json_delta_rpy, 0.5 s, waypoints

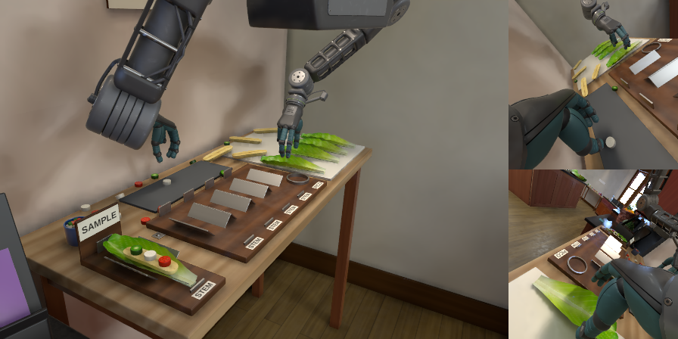R 225 -279 74, 0 1 -100, -24 97 0, 85, tips 15 -3 124, 24 97 126, 6 97 125, -10 40 66. L 426 63 96, -1 0 -100, -15 99 0, 30, tips 15 -24 124, 24 -69 125, 7 -69 125, -10 -41 66. Base. Camera -430 745 479, 57 -73 -37, -78 -62 2

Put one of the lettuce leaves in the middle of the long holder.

{"right": {"position": {"x": -1.5, "y": -2.4, "z": -52.1}, "thumb": {"thumb_x": 0.2, "thumb_y": 0.0, "thumb_z": 0.0}, "index": {"index_x": -0.1, "index_y": 0.0, "index_z": 0.0}, "middle": {"middle_x": 0.0, "middle_y": 0.2, "middle_z": 0.0}, "ring": {"ring_x": 0.0, "ring_y": 0.0, "ring_z": 0.1}}, "left": {"position": {"x": 0.0, "y": 0.1, "z": 0.0}, "thumb": {"thumb_x": 0.1, "thumb_y": 0.1, "thumb_z": 0.0}, "index": {"index_x": 0.0, "index_y": -0.4, "index_z": 0.5}, "middle": {"middle_x": -0.9, "middle_y": 0.1, "middle_z": 0.2}, "ring": {"ring_x": 0.0, "ring_y": 0.0, "ring_z": -0.5}}, "base": {"forward": 0.0, "left": 0.1, "turn_left": 0.0}}
